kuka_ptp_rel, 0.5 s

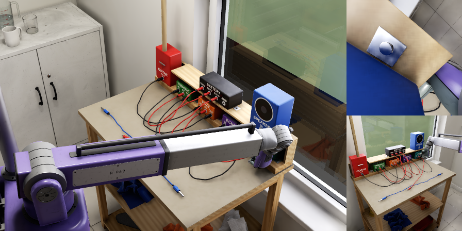R joints -4 82 311 28 -89 78, 807 190 889, -24 88 -41, 8 -41 -91, 0, tips 16 39 104, 19 57 103, 7 33 70, -8 29 64, -17 31 57. Torso joints 683. Base. Camera 146 -954 2053, 23 76 -61, 96 -29 0

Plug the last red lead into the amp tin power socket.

SET_thumb({thumb_x -6.9, thumb_y -24.0, thumb_z 21.2})
SET_index({index_x -5.2, index_y 21.4, index_z 16.6})
SET_little({little_x -0.7, little_y -0.2, little_z -0.9})
